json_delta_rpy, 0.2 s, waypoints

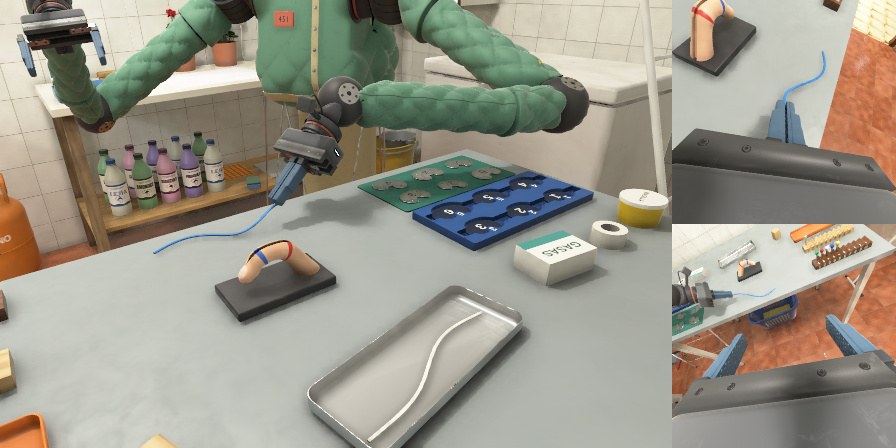R 750 -211 242, 54 63 -55, 72 -69 -7, 110. L 806 236 50, 75 -28 -60, -35 -94 0, 1. Camera 1467 586 374, -83 -31 -45, -34 94 -2

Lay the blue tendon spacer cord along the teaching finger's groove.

{"right": {"position": {"x": 0.0, "y": 0.0, "z": -0.1}, "rotation": {"roll": 0.0, "pitch": -0.1, "yaw": 0.0}}, "left": {"position": {"x": 0.8, "y": -1.0, "z": 4.5}, "grip": 0.00}}
